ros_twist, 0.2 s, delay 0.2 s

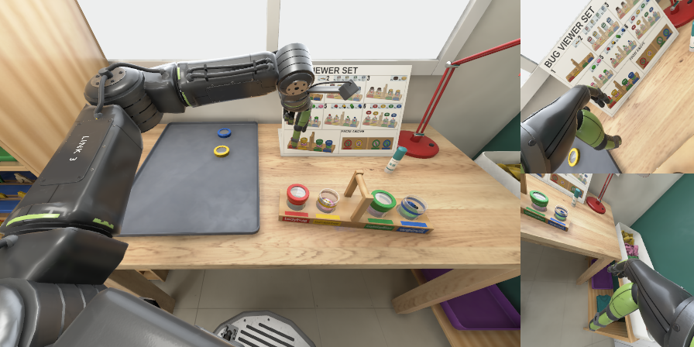R 195 -467 919, 0 0 -100, 99 -14 0, 96, tips 15 -12 123, 21 106 124, 4 106 125, -13 107 122, -28 104 102. L 566 81 888, 0 0 -100, -100 0 0, 68, tips 15 -5 124, 24 -88 125, 6 -88 125, -10 -40 66, -21 -39 59. Base. Head 20 45. Camera 97 26 1191, 67 24 -71, 34 -94 0

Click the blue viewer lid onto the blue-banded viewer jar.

right_twist: {linear: {x: 0.000, y: 0.000, z: 0.000}, angular: {x: 0.00, y: 0.00, z: 0.00}}
right_gripper: {position: 0.096}
right_thumb: {thumb_x: 0.000, thumb_y: 0.000, thumb_z: 0.000}
right_index: {index_x: 0.000, index_y: 0.000, index_z: 0.000}
right_middle: {middle_x: 0.000, middle_y: 0.000, middle_z: 0.000}
right_ring: {ring_x: 0.000, ring_y: 0.000, ring_z: 0.000}
right_little: {little_x: 0.000, little_y: 0.000, little_z: 0.000}
left_twist: {linear: {x: 0.095, y: 0.272, z: -0.078}, angular: {x: 0.00, y: -0.01, z: 0.27}}
left_gripper: {position: 0.068}
left_thumb: {thumb_x: 0.000, thumb_y: 0.000, thumb_z: 0.000}
left_index: {index_x: 0.000, index_y: 0.000, index_z: 0.000}
left_middle: {middle_x: 0.000, middle_y: 0.000, middle_z: 0.000}
left_ring: {ring_x: 0.000, ring_y: 0.000, ring_z: 0.000}
left_little: {little_x: 0.000, little_y: 0.000, little_z: 0.000}
cmd_vel: {linear: {x: 0.000, y: 0.000}, angular: {z: 0.00}}
head: {pan: 0.00, tilt: 0.00}
